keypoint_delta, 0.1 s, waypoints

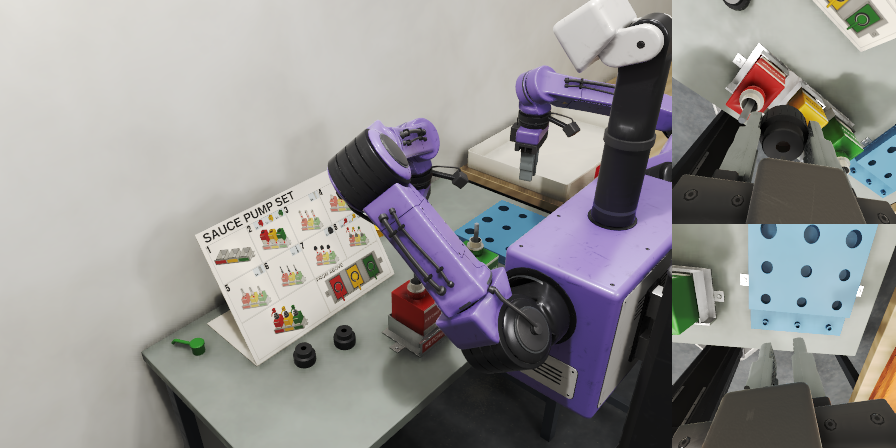R 402 704 1264, 0 100 0, 52 0 86, 20. L 112 707 1035, 0 100 -1, 31 1 95, 45. Base. Camera 925, -4 54 84, 100 7 0

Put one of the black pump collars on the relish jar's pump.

R500500500499499500499500500 L595503556493499496511500506 B500500500
